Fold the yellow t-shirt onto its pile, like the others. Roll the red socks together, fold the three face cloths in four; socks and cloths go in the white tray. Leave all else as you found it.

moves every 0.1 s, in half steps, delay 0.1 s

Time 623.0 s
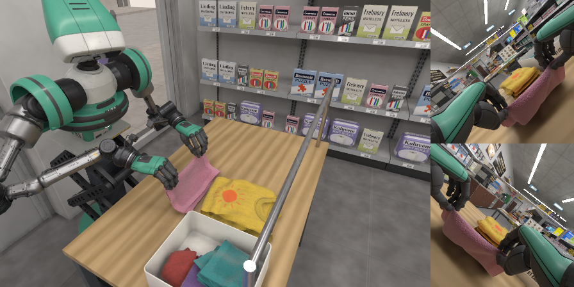C533 R462645410547588490586452482004t516540622i520559625m504559625r487555622l473557609e346623374 L482643448534588466437548561001t515457622i521441625m504442625r488446621l473444609e426658548

R496504502 L496504502502500501500
hold
hold
hold
hold
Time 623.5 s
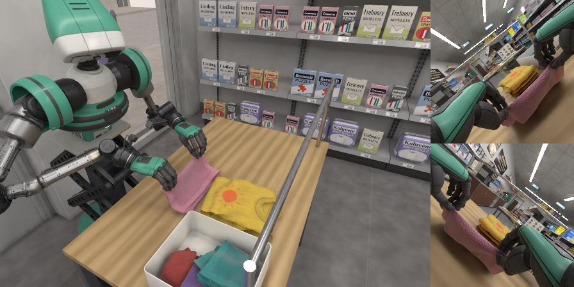C533 R461646411546588490586453481004t516540622i520559625m504559625r487555622l473557609e346623374 L481644449534588467437547561001t515457622i521441625m504442625r488446621l473444609e425658548

R496502502501500503500 L494502501501500503500
R492506505501500506500 L491506503504500505500
R487510506502498508500 L487512506506502506500
R481516507502498511500 L483514508509502508500
R478520508503498514500 L479520510510502511500
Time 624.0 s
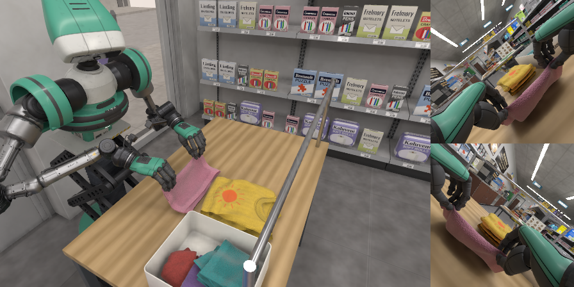C533 R460648411543590491588456481004t516540622i520558625m504559625r487555622l473557609e345622373 L480645449531590469436544563001t515457622i521442625m504442625r488446621l473444609e425658548

R477522509502498516500 L477520509511502512500
R479520510502498516500 L477522509511502512500
R481520511503500514500 L480520509511502509500
R483520508503500514500 L483520508509500508500
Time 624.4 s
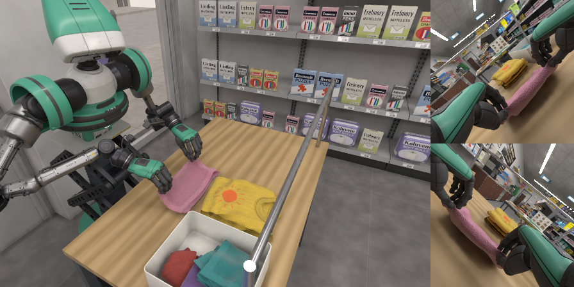C533 R455652413534594493592465482004t516540622i520558625m504559624r487555622l473557609e345621373 L475650451524594476434534566001t515458622i521442625m504442625r488446621l473444609e425658548

R485520509503498514500 L485520509509500508500
R486520507502498511500 L486520507508502510500
R487522509502498511500 L487522509509502508500
R487522509502500511500 L487522509509502508500e503500507
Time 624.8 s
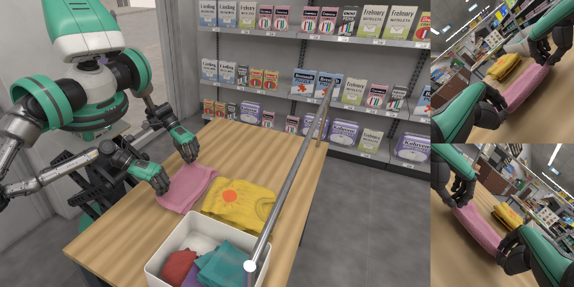C533 R451656415526597495595474482004t516540622i520558624m504559624r487555622l473557609e345622373 L472654453518597481432526569001t515458622i521442625m504442625r488446621l473444609e424658548

R487520509502500511500 L487520509507500507500e503500507
R488518507501500510500 L488518507507500507500
R491516506502498508500 L491516506506502506500
R495512504501498506500 L494512506504502505500
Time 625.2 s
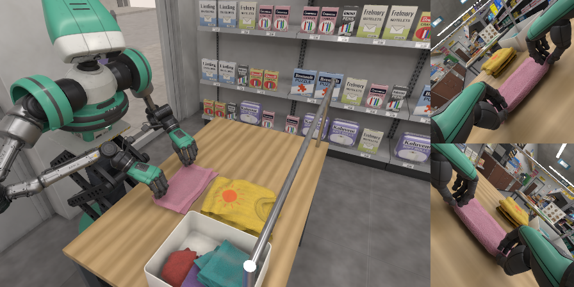C533 R449661417518598497597481482004t516540622i520558624m504559624r487555622l473557609e346623374 L469659455513598487431519570001t515458623i521442625m504443624r488446621l473444609e424659549

R496508502 L497508505
R496504502499500502500 L499502502502500501500
L500500500
hold
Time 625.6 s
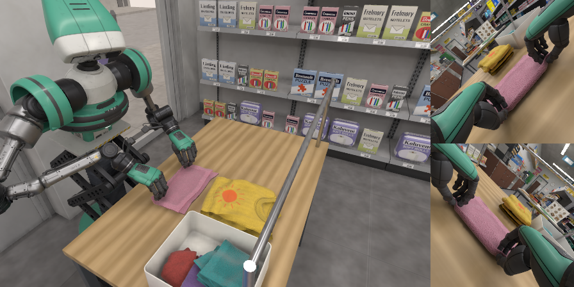C533 R447663418516599497597484483004t516540622i520558625m504558624r487555622l473557609e346623374 L468661456511599489432516571001t516458623i521442625m504443624r488446621l473444609e423658550

hold
R502498501502500501500 Li500504499
Rt500505499 Lt501495499
R501500498501500503500t500503500i500498500r500501500l499501500 L500500500502500501500t500498499i500503499m500501500r500499500l500498500
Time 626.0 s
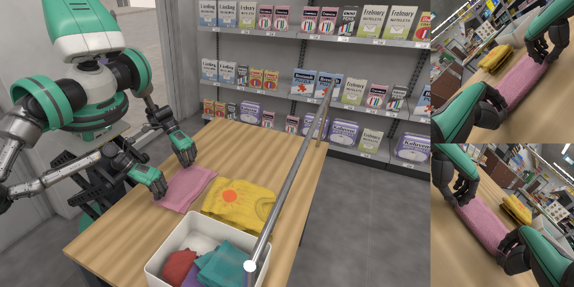C533 R448663418515599497597485483004t516540622i520558624m504558624r487555622l473557609e346623374 L468661456511599489432516571001t516458623i521442625m504443624r488446621l473444609e424658550

Rt500496501i501502500m500503500r500506500l499505500 L500500500503500502500t500505501i500499500m500498501r500495500l500495500
R500500500500500504500t499491502i501504501m500505501r500508500l500506500 L500500500502500504500t499511502i500495501m500494501r500492500l499491500
Rm500504501r500506500l500506500 L500500500502500504500t499509502i500497501m500496501r500494500l500494500
R500500500501500506500t499491501i500506501m500506501r500507500l500507500 L500498500502500504500t500511501i500493501m500493500r500492500l500492500
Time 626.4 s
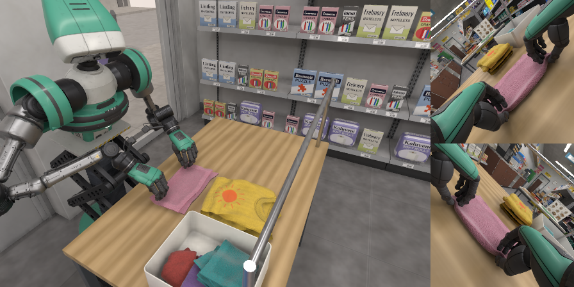C533 R448663418513599497598487483012t515534624i521561625m504562625r487561622l473562610e347624374 L468661456509599490431513571010t515464624i521439625m504439625r488440621l472438609e424659549

Rt500497500i500502500m500502500r500503500l500503500 L500498500503500502500t500503500i500499500m500499500r500498500l501498500
R501498498501500503500t500493500i500506500m500506500r500507500l500507500 L500500500t500506500i500494500m500494500r500494500l500494500
L501500498502500501500t500505500i500495500m500495500r500495500l500495500
R502492501t500496500 L501492498r500495500
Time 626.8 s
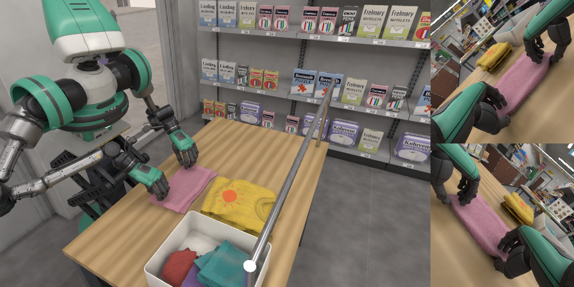C533 R448663417510599498598489483024t515527624i521566626m504567625r487567622l473569610e348624374 L468661456508599492431511572022t515472625i521434626m504434626r488434621l472432609e425659547

R502484501500498500500 L503484499
R504472498500496500500 L504474500498502499500
R505466496500494500500 L506468502498504499500
R508464495500492500500 L509464501498504499500
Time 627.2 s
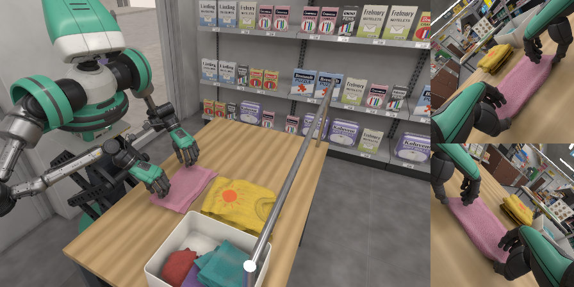C533 R448659417510599498598489484029t515525624i521569626m504569625r487570622l473572610e349623373 L469657456508599492432511572029t515475625i521431626m504431625r488430621l472428609e426659546

R507470497500490500500t500499500i500501500m500501500r500501500l500501500e507480490 L512468503498504499500t500501500
R508476498500488500500 L515472507498506499500
R508484498500486500500t500498500i500502500r500501500l500502500 L517480511498508496500
R511488502501484503500m500502500r500501500 L522482517496510495500
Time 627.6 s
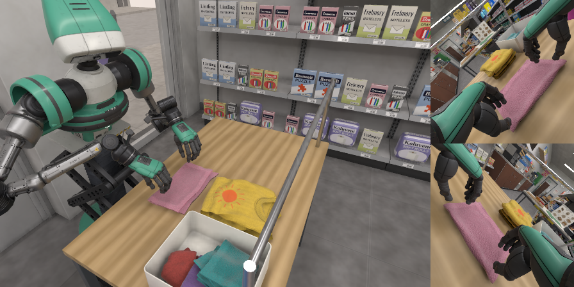C533 R450653417511599499599489492031t514524624i521570626m504570625r487571622l473572610e350620371 L471651457508599490435512575030t515476625i521431626m504431625r488430621l472428609e430658544

R512488503501480503500t501498500i500502500r500502500l500502500 L527484525495512497500i500499500m500499500r500499500l500499500
R515488507501476503500t501498500 L533486533495512497500
R515488507499474502500i500502500m500502500r500502500l500502500 L537488538493514496500
R515490510499472502500t500498500 L541486540492516495500
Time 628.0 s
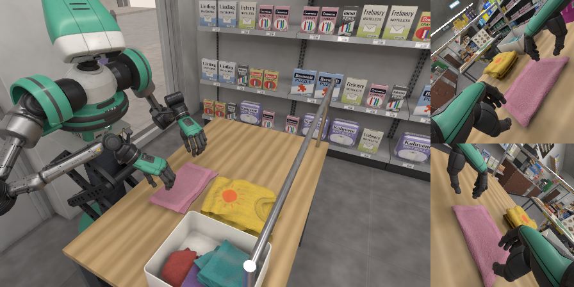C533 R452651418509600500599491507035t515522624i521572626m504572625r487573622l473574610e352618371 L477648462510599486441517579031t515476625i521430626m504430625r488430622l472428609e432656549

R517490511499472502500t500498500i500502500r500502500l500502500 L543486544492516495500t500501500
R518492512501470503500t500498500m501502500 L545488548492516495500
R518492512501470503500t500498500i500502500r500502500l500502500 L547490549492516495500
R517496511501470503500t500498500m500502500 L546490546492516495500
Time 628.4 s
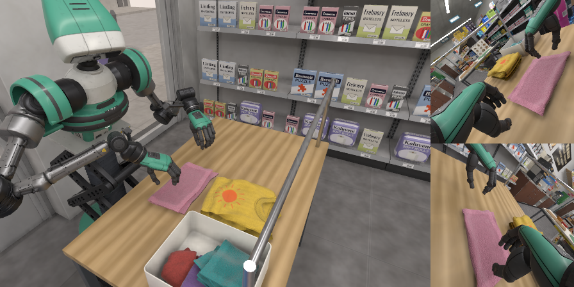C533 R456650420507600502596493527039t515520624i521574626m504574625r487575622l473577610e356619370 L486645471512597479452524584032t515477625i521430626m504430625r488430622l472428609e432654558

R516496513499472502500t500498500i500502500r500502500l500502500 L545492545493516496500m500499500r500499500l500499500
R516496513499472502500t500498500i500502500m500502500l500502500 L541492543495516497500e504490519
R516498513499474502500t500498500r500502500 L539492542494514498500
R514500511499474502500t500498500i500502500m500502500r500502500l500502500 L537492538494514498500
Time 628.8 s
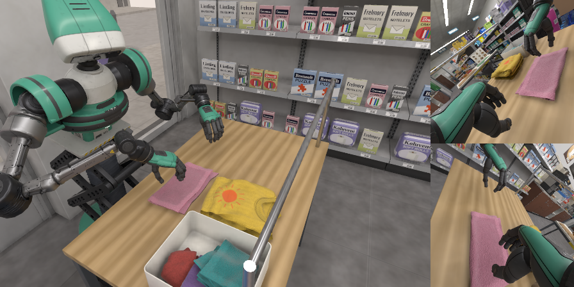C533 R459649422505600502589495546043t515518624i522576626m504576625r487577622l473579610e362619371 L495643479512596473462529588032t515477625i521430626m504429625r488429622l472427609e433651564

R514502511499474502500t500498500m500502500 L538492537494512498500
R516500513500472500500t500498500i499502500m500502500r500502500l500502500 L540490538494514498500
R516502515499472502500t500498500 L542490542494514498500
R516506515499472502500t500498500i500502500m500502500r500502500l500502500 L544492543495514497500
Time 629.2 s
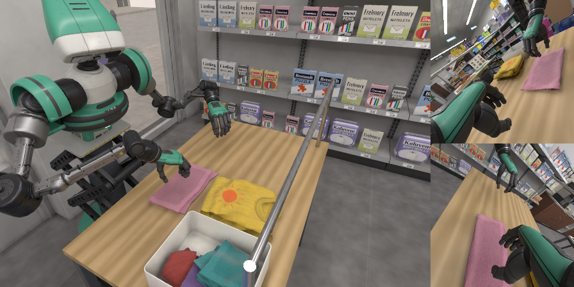C533 R462649425504600503578495562047t515516624i521578626m504579626r487579622l473581610e368620372 L503641487510594468471534590032t515477625i521430626m504429625r488429622l472427609e435649566

R516506515499470502500t500498500 L542492542494514498500
R516508515500470500500t500498500i500502500m500502500r500502500l500502500 L541490540494512498500
R516506515500472500500t500498500i500502500m500502500r500502500 L539490539494512498500
R515508514499476502500t500498500i500502500r500502500l500502500 L537494535494512498500
